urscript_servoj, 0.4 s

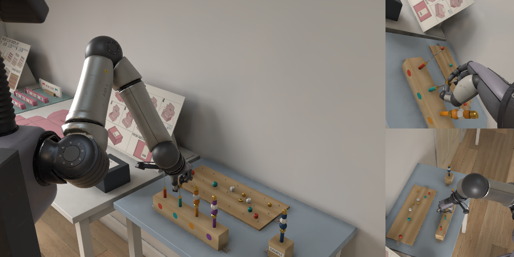R joints 134 -6 -41 142 -41 56 40, 358 -314 113, 7 -1 -100, 97 -22 7, 5, tips 14 26 90, 15 50 92, 6 37 59, -8 34 53. Torso joints 786. Base. Camera -625 -527 764, 90 16 -41, 17 -99 -1
servoj([2.3325, -0.1133, -0.7161, 2.4859, -0.7219, 0.9693, 0.6920])
rq_move(239)
set_thumb([0.014, 0.026, 0.090])
set_index([0.015, 0.050, 0.092])
set_middle([0.006, 0.037, 0.059])
set_ring([-0.008, 0.034, 0.053])
set_torso([0.786])
set_base([0.000, 0.000, 0.0000])

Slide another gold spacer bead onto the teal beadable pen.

servoj([2.2113, -0.0645, -0.6651, 2.4452, -0.6106, 1.0304, 0.6223])
rq_move(244)
set_thumb([0.014, 0.026, 0.089])
set_index([0.015, 0.048, 0.091])
set_base([0.000, 0.000, -0.0001])
